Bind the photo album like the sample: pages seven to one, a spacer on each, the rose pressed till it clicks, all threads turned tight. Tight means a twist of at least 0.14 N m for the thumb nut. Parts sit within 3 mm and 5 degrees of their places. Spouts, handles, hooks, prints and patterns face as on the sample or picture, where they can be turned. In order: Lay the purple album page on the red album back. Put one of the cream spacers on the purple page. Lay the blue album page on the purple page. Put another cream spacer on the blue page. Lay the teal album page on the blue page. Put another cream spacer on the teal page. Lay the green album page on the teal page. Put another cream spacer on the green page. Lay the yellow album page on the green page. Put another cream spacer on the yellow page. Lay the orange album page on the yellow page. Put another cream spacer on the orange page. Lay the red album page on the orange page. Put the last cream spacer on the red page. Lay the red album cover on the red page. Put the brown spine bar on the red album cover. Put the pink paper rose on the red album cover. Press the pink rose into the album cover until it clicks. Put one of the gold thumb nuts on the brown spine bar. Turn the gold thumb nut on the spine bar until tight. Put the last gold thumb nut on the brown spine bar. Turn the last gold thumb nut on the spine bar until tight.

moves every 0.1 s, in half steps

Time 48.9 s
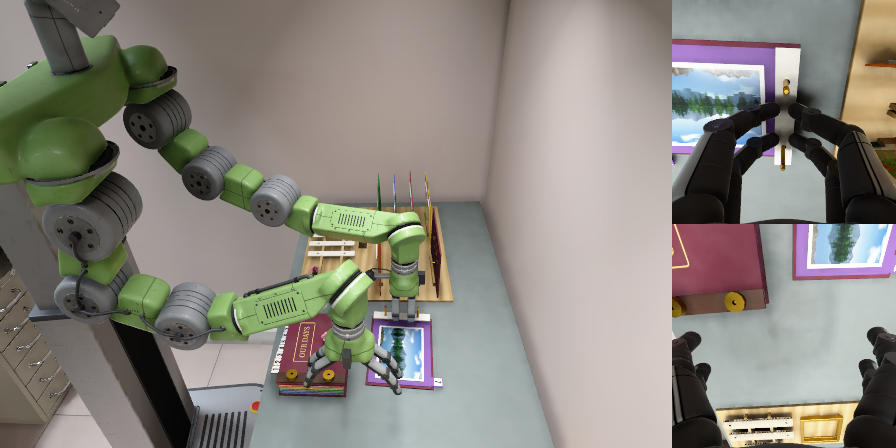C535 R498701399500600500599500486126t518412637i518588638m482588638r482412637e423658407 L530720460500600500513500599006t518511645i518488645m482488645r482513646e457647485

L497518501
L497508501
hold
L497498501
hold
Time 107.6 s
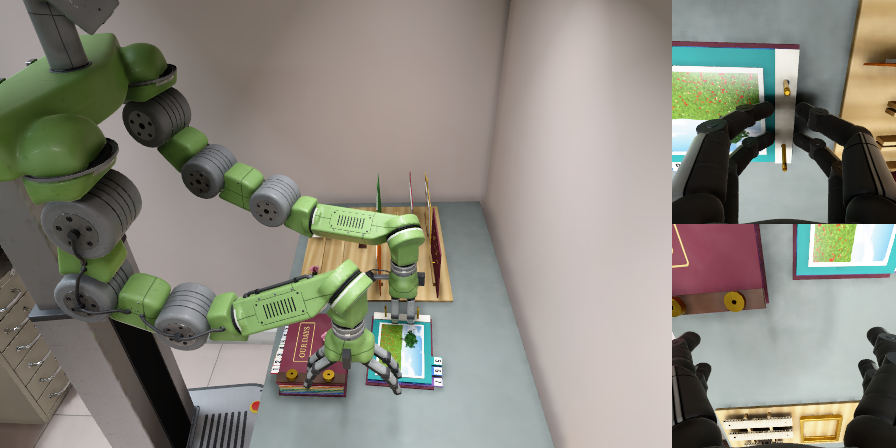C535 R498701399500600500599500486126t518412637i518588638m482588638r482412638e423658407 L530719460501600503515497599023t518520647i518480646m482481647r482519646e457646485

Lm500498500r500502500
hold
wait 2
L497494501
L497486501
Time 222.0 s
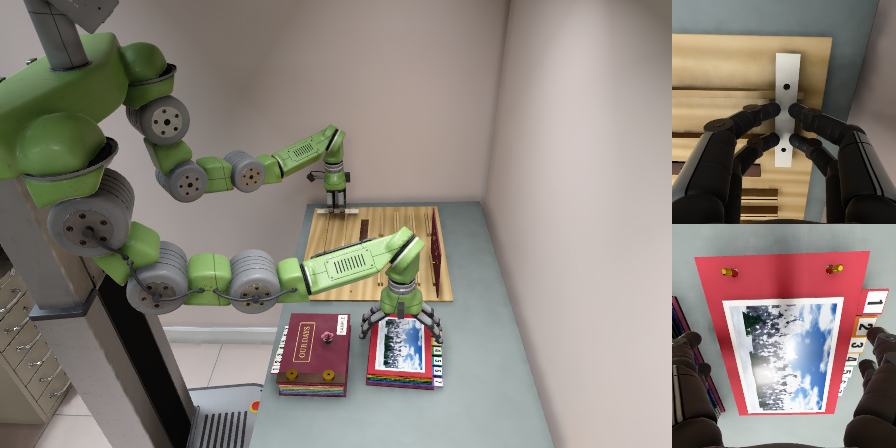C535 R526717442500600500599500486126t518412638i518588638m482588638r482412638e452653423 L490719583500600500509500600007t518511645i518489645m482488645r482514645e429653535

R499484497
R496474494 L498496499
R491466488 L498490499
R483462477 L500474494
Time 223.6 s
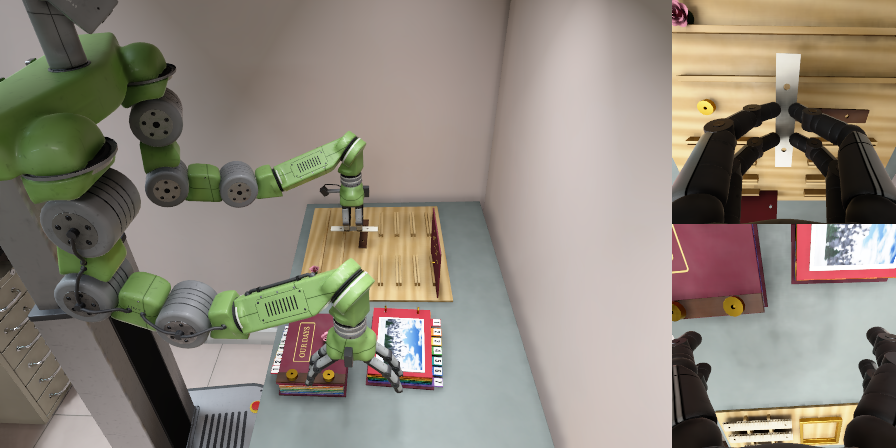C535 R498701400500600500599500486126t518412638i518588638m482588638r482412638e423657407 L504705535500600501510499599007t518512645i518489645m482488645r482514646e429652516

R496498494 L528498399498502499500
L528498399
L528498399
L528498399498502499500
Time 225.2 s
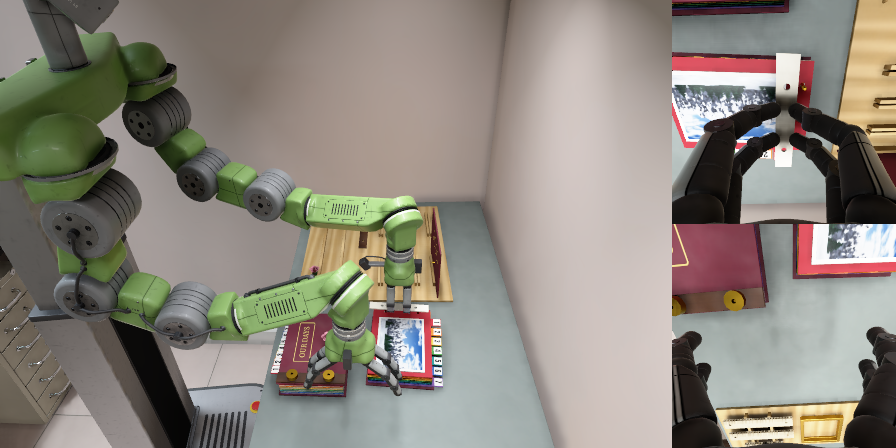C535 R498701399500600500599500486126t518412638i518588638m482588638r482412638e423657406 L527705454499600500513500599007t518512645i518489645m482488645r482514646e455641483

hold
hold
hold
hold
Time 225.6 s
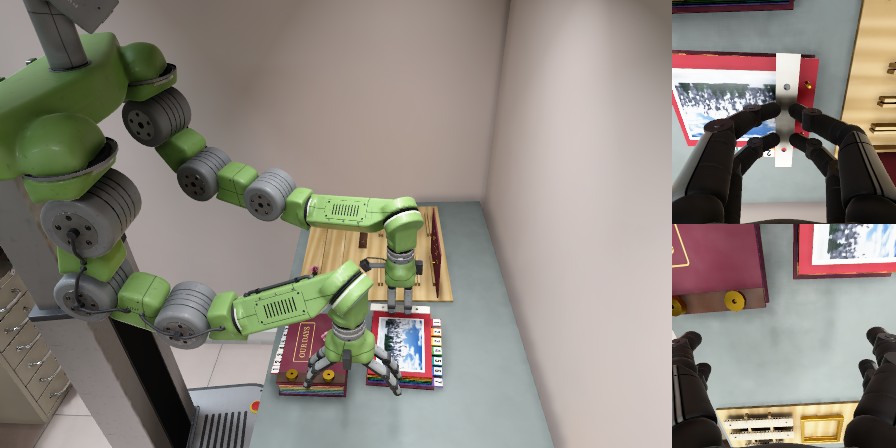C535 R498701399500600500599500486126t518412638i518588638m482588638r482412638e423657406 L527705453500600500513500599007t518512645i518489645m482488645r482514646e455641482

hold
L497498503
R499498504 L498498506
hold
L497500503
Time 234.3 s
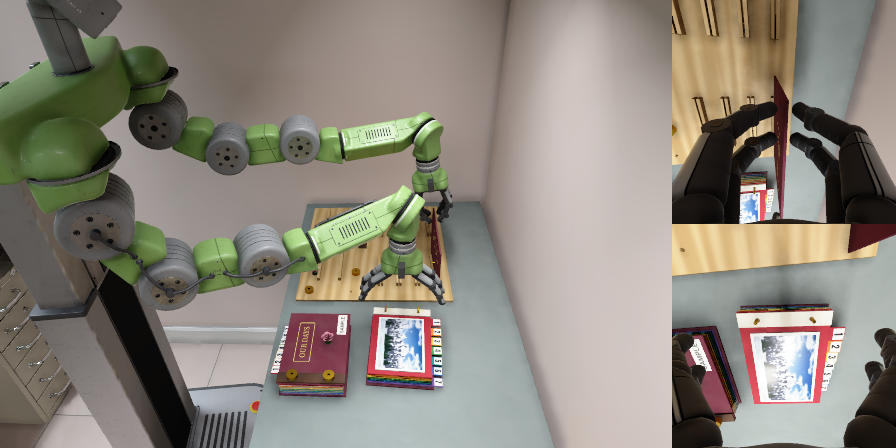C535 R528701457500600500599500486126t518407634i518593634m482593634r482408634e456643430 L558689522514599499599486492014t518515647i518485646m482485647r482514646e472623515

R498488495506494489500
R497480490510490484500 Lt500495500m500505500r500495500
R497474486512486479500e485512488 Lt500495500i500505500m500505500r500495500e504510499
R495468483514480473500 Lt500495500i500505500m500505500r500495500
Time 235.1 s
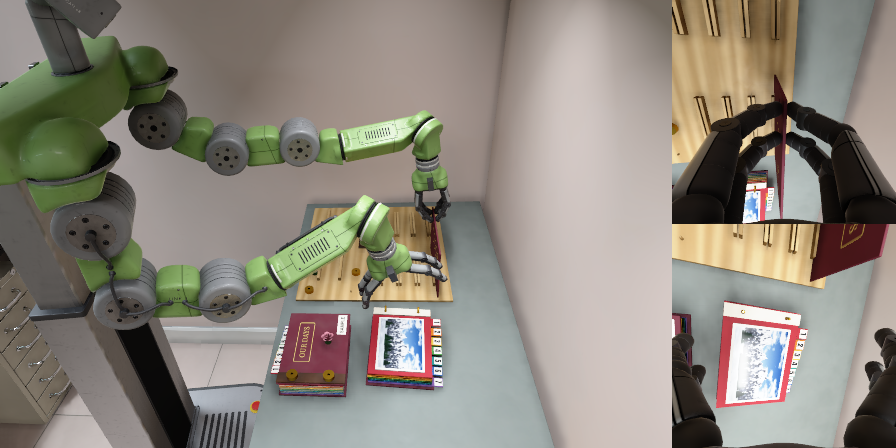C535 R529689452533591524593464507126t518407634i518593634m482593634r482408634e436656418 L558687522514599499599486492000t518508647i518492647m482491648r482508647e472624515

R499460480518476466500 L498452499t500486492i500520489m500521488r500481489
R497462480518476466500 L498430499m500520489
R496464482519478464500 L496414499i500518491
R498468482521478465500 L494404498t500487494r500482491
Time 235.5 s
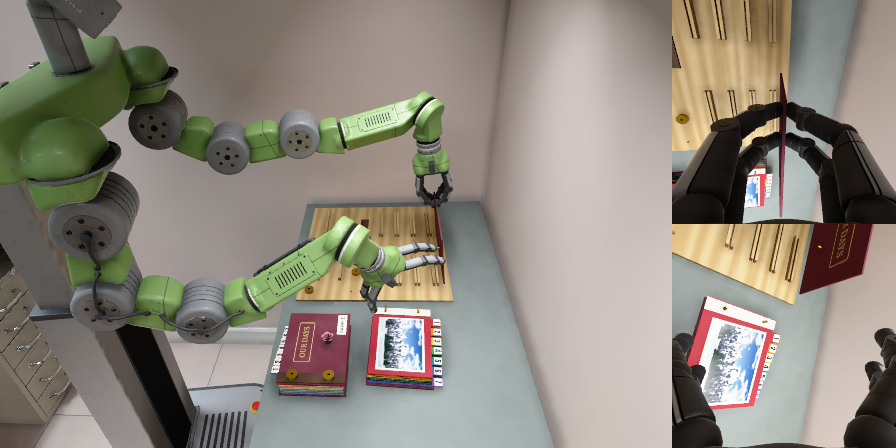C535 R529680448550575543578439516126t518407634i518593634m482593634r482408634e426662412 L558674522515599499599485492000t518507646i518493646m482492647r482507646e472618515

R498472482521476465500e485512488 L494400498e511452500
R499478480519474464500e487504489 L492406493499498502500e511456498
R499482480519476464500 L488418485499492502500
R499484480519476464500 L480436474499486502500
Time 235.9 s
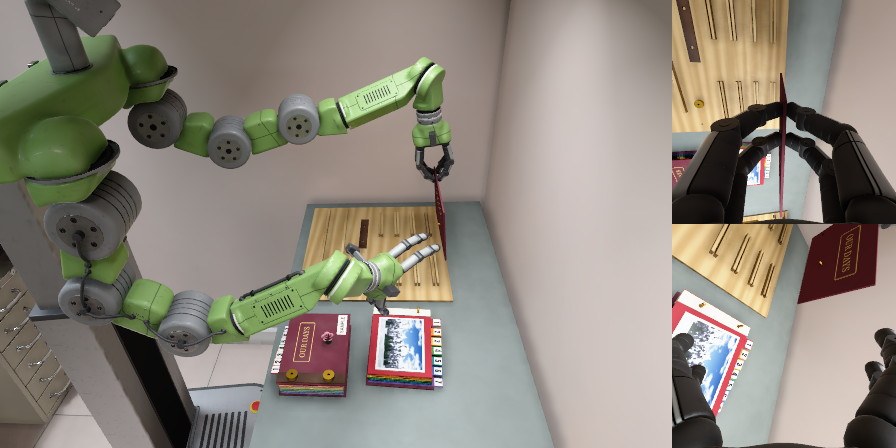C535 R529674445557553563556419518126t518407634i518593634m482593634r482408634e420665408 L557654520514599499599486495000t518507646i518493646m482492647r482507646e473608514

R498484482519476464500 L472456460499480504500
R500482481519476464500 L464476447498472506500
R500484481519476464500 L459490436496468505500
R500484483519476464500 L456498433497466503500
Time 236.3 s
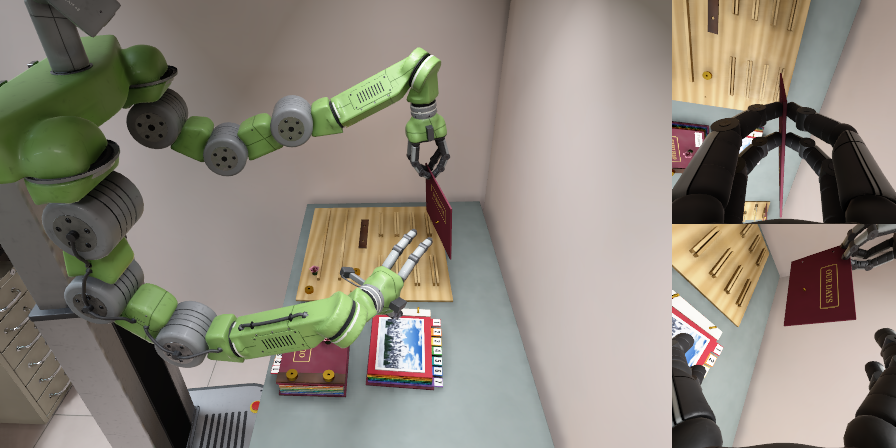C535 R530670441555528579529405513126t518407634i518593634m482593634r482408634e421669405 L550647509512599500598488514000t518507646i518493646m482492647r482507646e469609508

R499484485519476464500 L455500431498464506500
R501484485517480470500e520500490 L455500431498464506500e479506465
R500486487515484476500 L455500431496464505500
R498490493511486483500 L454500433496464505500
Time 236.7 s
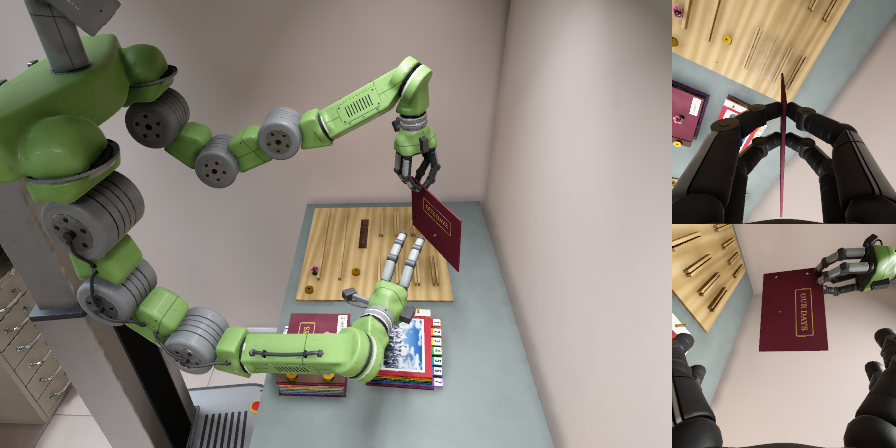C535 R530667438546505589506400503126t518407634i518593634m482593634r482408634e426669402 L541647494509600502591491541000t518507646i518493646m482492647r482507646e463612501

R499494496507492488500 L454500433496466505500
L456500433498466506500
R497496501 L456498433498464506500
L455498435496464505500
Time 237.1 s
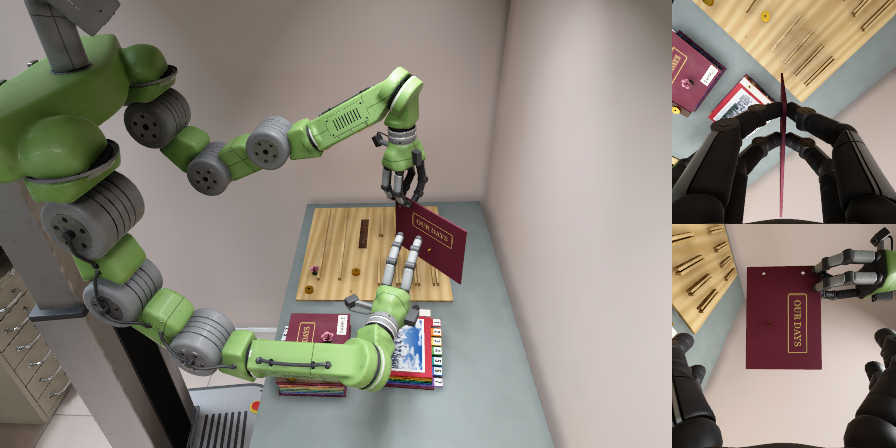C535 R530666437543500590500400500126t518407634i518593634m482593634r482408634e428669401 L532647479505600502577495563000t518507646i518493646m482492647r482507646e458614493

L455498435496466505500
L456498433496466505500
L456498433497466503500
L457498436497468503500
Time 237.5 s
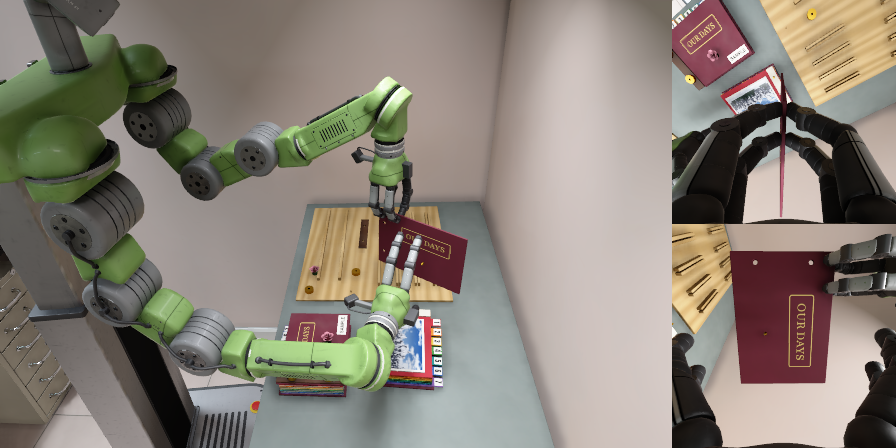C535 R530666437543500590500400500126t518407634i518593634m482593634r482408634e428669401 L522647464502600501558498582000t518507646i518493646m482492647r482507646e453614487

L458498438497472503500
L463498442499480504500
L468500446499486504500
L474498454497492501500
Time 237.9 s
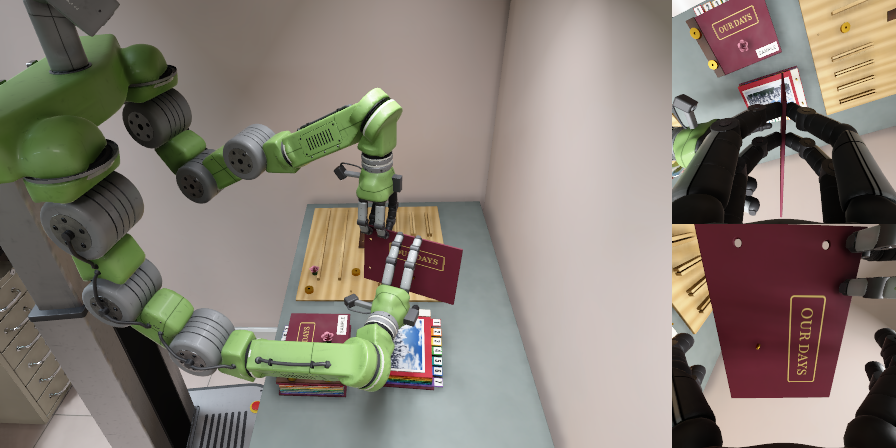C535 R530666437543500590500400500126t518407634i518593634m482593634r482408634e428669401 L515648451500600500543500590000t518507646i518493646m482492647r482507646e449613481

L479498465
L485498478
L490498486
L494498494
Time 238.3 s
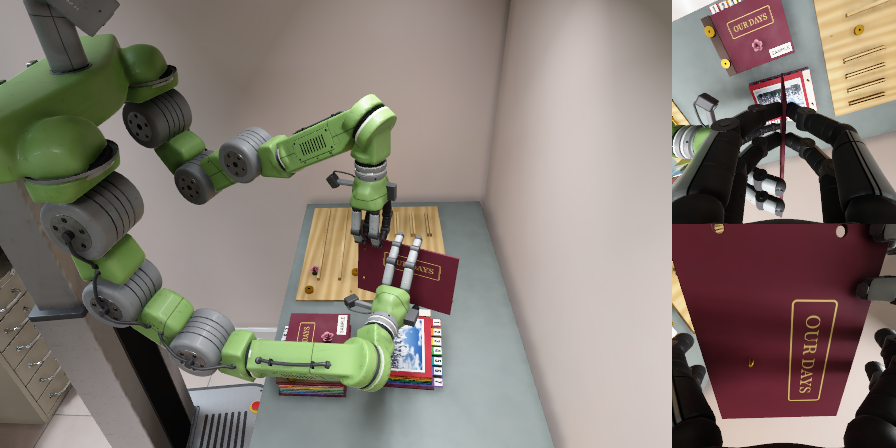C535 R530666437543500590500400500126t518407634i518593634m482593634r482408634e428669401 L512648444499600500542500591000t518507646i518493646m482492647r482507646e448613479

hold
hold
hold
hold
R497498503 L498498506
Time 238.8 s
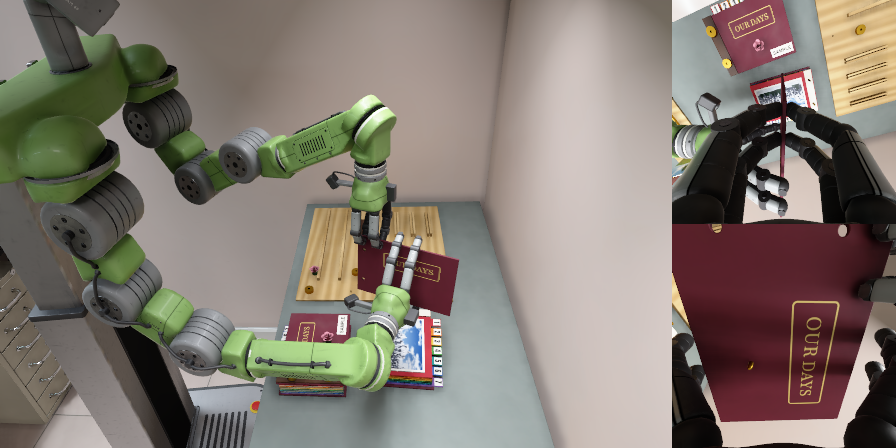C535 R530666437543500590500400500126t518407634i518593634m482593634r482408634e428669401 L512648444499600500542501591000t518507646i518493646m482492647r482507646e448613478

R496498505
L498498506
hold
R497498503
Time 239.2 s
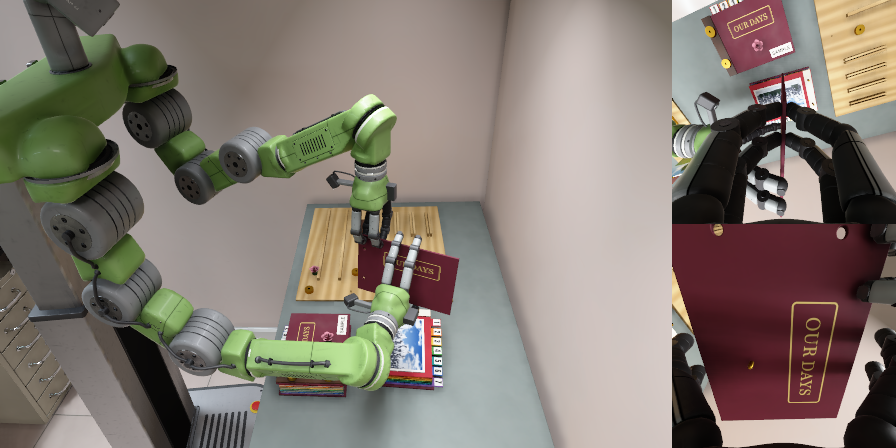C535 R530666438543500590500400500126t518407634i518593634m482593634r482408634e428669401 L512648445499600500542501591000t518507646i518493646m482492647r482507646e448613479

Re507522498
Re509520499
Re508516496
R496500501499500502500t500505504i500495504m500495504r500505504
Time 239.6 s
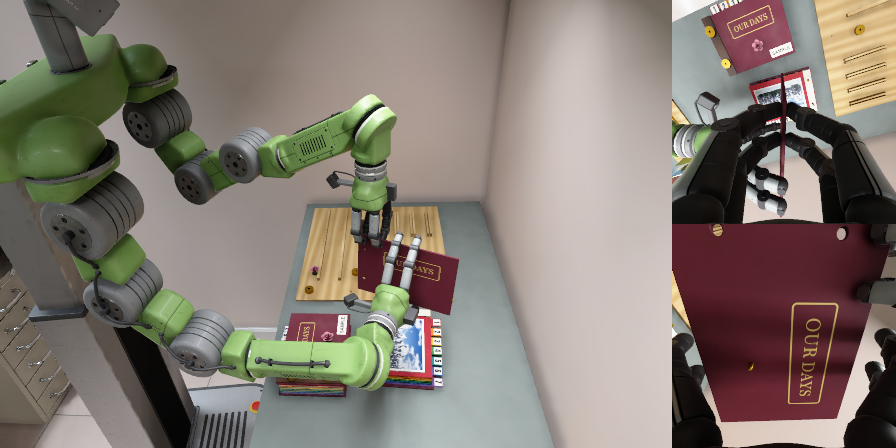C535 R530666438543500590500400500126t518407634i518593634m482593634r482408634e428670401 L512648445499600500542501591000t518507646i518493646m482492647r482507646e448613479

R493502502497500508500t500510508i500489508m500489508r500510508
R491504501497502509500t500512509i500488509m500488509r500512509
Rt500512508i500487508m500487508r500513508
R497498501499500502500t500512506i500487507m500487507r500514507
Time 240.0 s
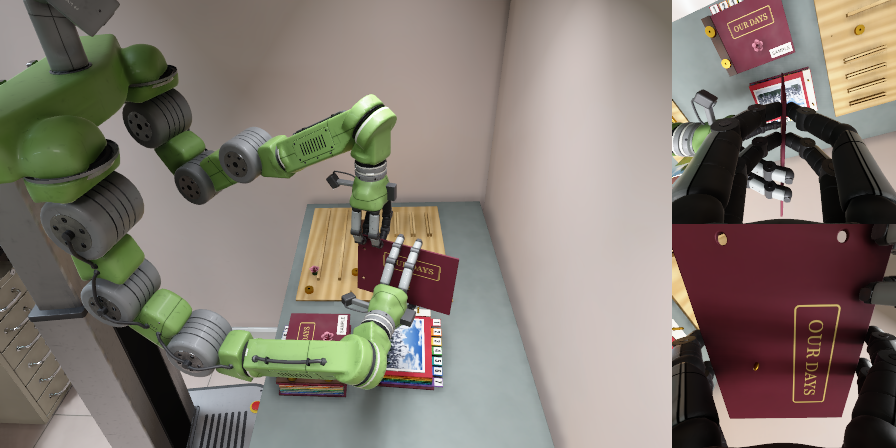C535 R529667438544503590505400501126t518418642i518584641m482584641r482417642e427670401 L512648445499600500542501591000t518507646i518492646m482493647r482507646e448613479

Rt500502500i500492503m500493503r500507503
Rt500507502i500485506m500485506r500514505
R497498503t500513504i500476508m500476508r500523507
Rm500478507r500524508
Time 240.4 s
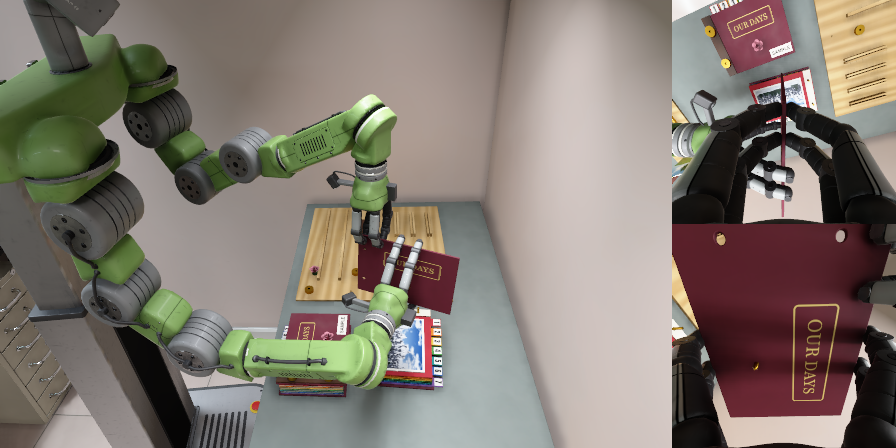C535 R529667438543504590505400501126t518418642i518582642m482582642r482418642e427670401 L512648445499600500542501591000t518507646i518492646m482493646r482507646e448613479

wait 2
Rt500513505 Lt500493497i500512495m500512494r500489495
Lt500499499i500502499m500502499r500498499
Lt500501500i500499500m500499500r500501500
Lt500501500i500499500m500498500r500501500
Lt500502500i500498500m500498500r500501500
Lt500502500i500498500m500498500r500502500
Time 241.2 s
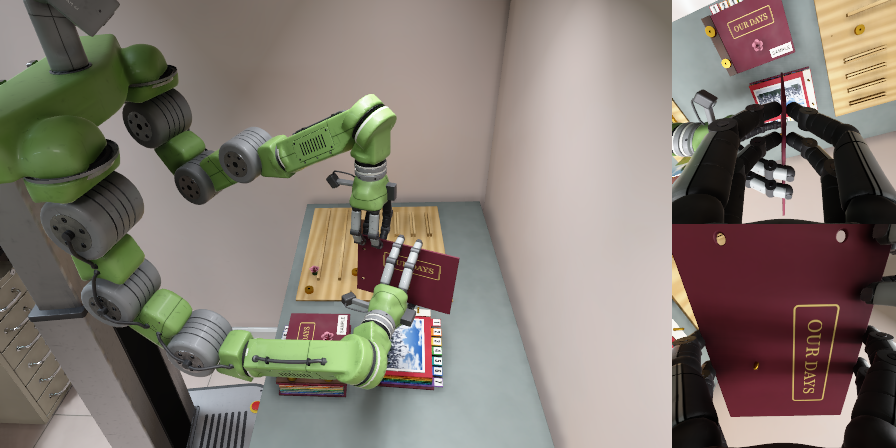C535 R529667438543504590506400501126t518419642i518582642m482581642r482418642e427670401 L512648445500600500542501591003t518509647i518490647m482490647r482510647e448613479

Lt500508500i500492500m500493500r500507500
Lt500513500i500488500m500488500r500513500
Li500489500m500488500
hold
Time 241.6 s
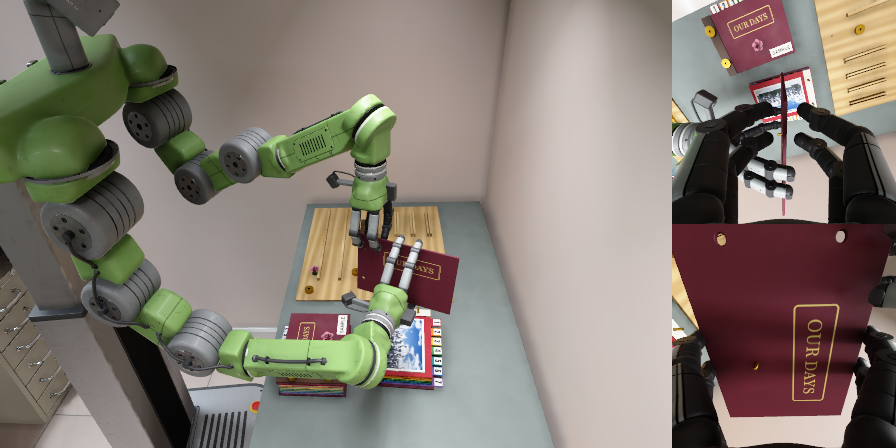C535 R529667438543504590506400501126t518419642i518582642m482581642r482418642e427670401 L512648445500600500542501591026t518522647i518479647m482479647r482521647e448613479

hold
hold
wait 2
R497502501
R497508501
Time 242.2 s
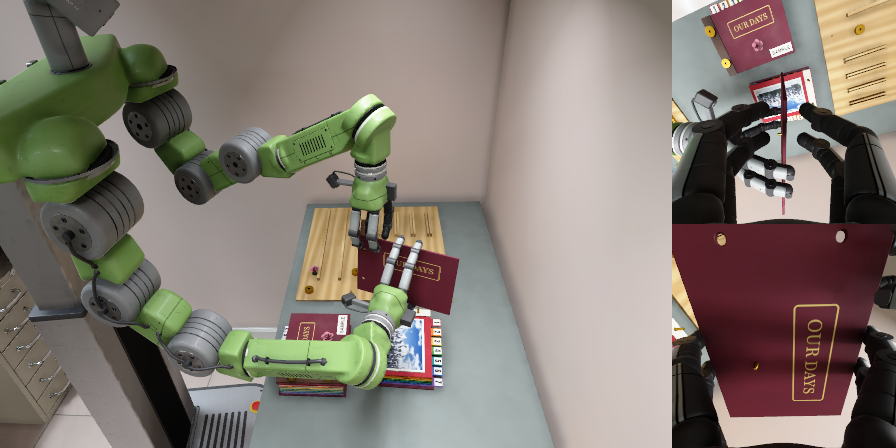C535 R529667438543504590506400501126t518419642i518582642m482581642r482418642e427670401 L512648445500600500542501591029t518523647i518477647m482477647r482523647e448613479

R497516501499500502500
R497524503497502503500
R494530504495506509500 L498500506
R492532505492512516500t500514505i500479507m500480507 L502498513
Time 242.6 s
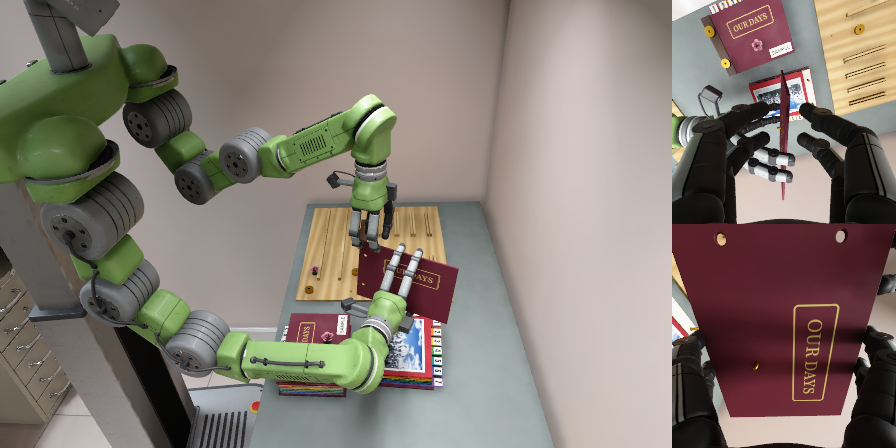C535 R528674438546508589511401504126t518419642i518582642m482581642r482418642e425671402 L512648445500600500542501591029t518523647i518477647m482477647r482523647e448613479

R487526508488514521500 L504498525
R484518509484518526500 L507498539
R484514509481522529500 L513500552
R486512510480522531500 L519498564
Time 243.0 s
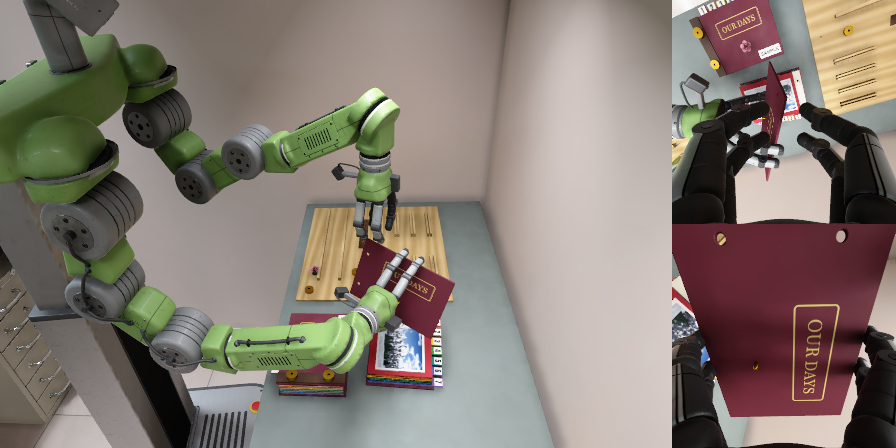C535 R526679439554529579532406513126t518419642i518582642m482581642r482418642e418671405 L515648454500600499542501591029t518523647i518477647m482477647r482523647e449613483

R487512508482522532500 L519502573501502498500
R487512508482522532500 L515512576500508500500
R486510510482522532500 L508522577500514500500
R484510509480522533500 L500532583500520500500
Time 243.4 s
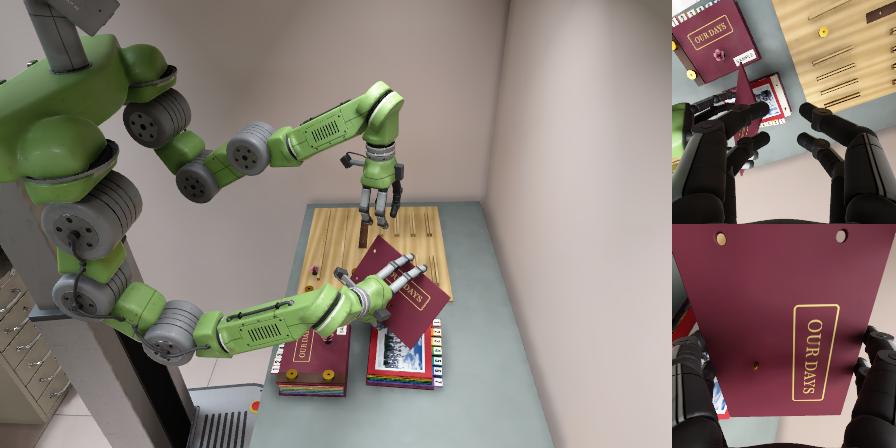C535 R523682440556553564557419517126t518419642i518582642m482581642r482418642e414669407 L518652471500600499549501587029t518523647i518477647m482477647r482523647e449615490

R485512507480522533500 L494542587500526500500
R487512508482522532500 L490548588503530499500
R486516510482522532500 L490552588503530499500
R486518510482522532500 L489552590500532500500
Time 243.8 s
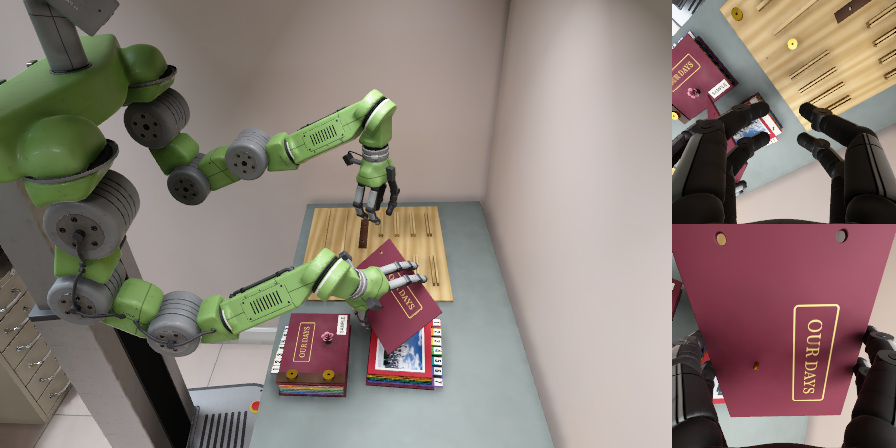C535 R520687442550574546577438516126t518419642i518582642m482581642r482418642e415665409 L517663490500600499567501574029t518523647i518477647m482477647r482523647e444623499

R486522510482522532500 L487552589500532500500
R486524510480522531500 L488552587502530501500
R486526510480522533500 L488552587502530501500
R487530508482522534500 L488552587501532498500
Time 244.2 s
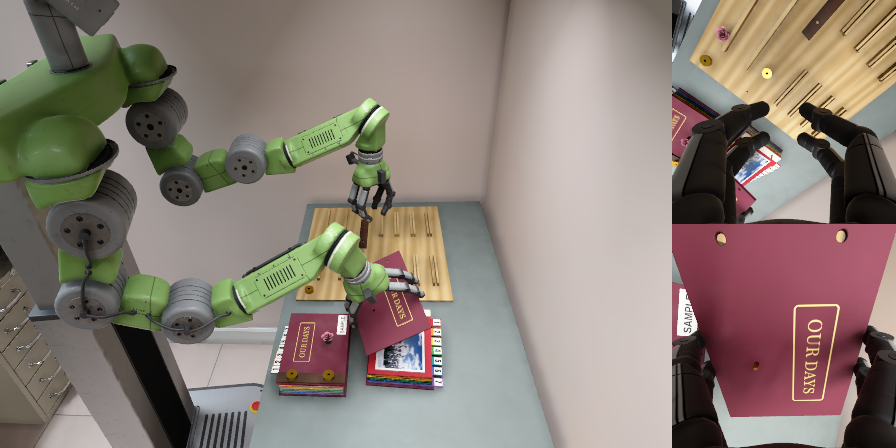C535 R517693443535590527592461508126t518419642i518582642m482581642r482418642e421661413 L515674510499600499583501555029t518523647i518477647m482477647r482523647e440629508

R487530508482522532500 L488552587501532498500
R484530509482522532500 L488552587502532501500
R485530507482522532500 L488552587502530501500
R487534508483520530500 L490550588501530498500
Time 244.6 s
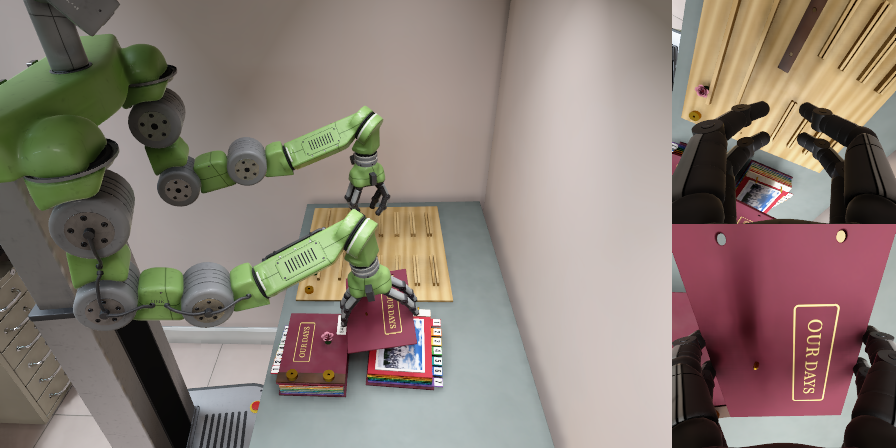C535 R514701444515598510599485496126t518419642i518582642m482581642r482418642e430655417 L513686529499600499594501534029t518523647i518477647m482477647r482523647e438635515

R489534507484518526500 L490550586501532498500
R490534505488514521500 L489552585503532499500
R492530504493510514500 L488554581503530499500
R495526502495506509500 L490560569501530498500
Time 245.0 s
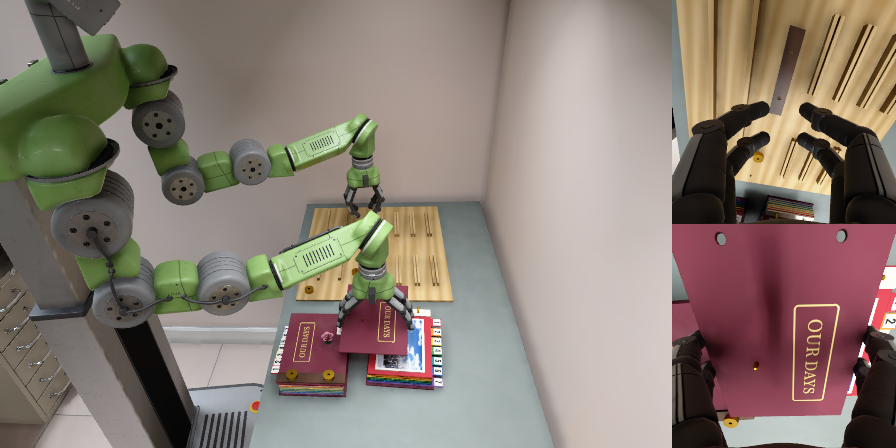C535 R512708445501600500599499487126t518419642i518582642m482581642r482418642e437652421 L511699548500600499599500510029t518523647i518477647m482477647r482523647e438639522

R496516499 L492564552501530498500
R497508497 L494562534503526499500
L494554517503520499500
L496538505501514498500
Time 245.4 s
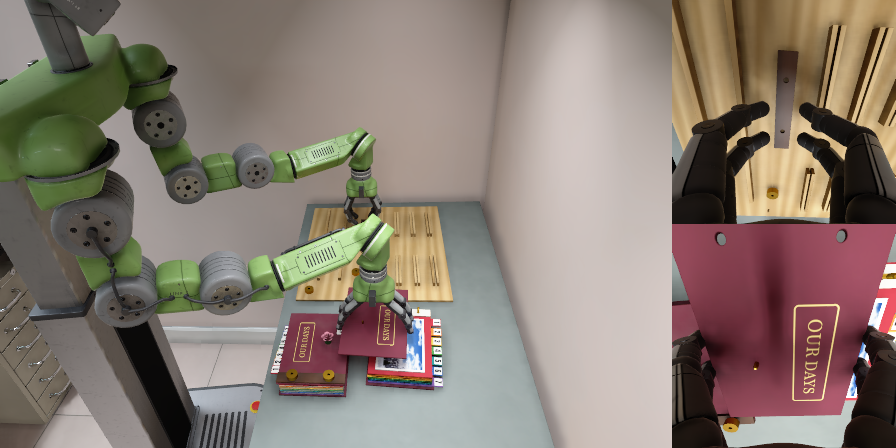C535 R512710445500600500599500486126t518419642i518582642m482581642r482418642e438652422 L510712555500600500600500492029t518523647i518477647m482477647r482523647e438644525

L498524499500510500500
hold
Rt500515506i500480507m500481507
L498498499
hold
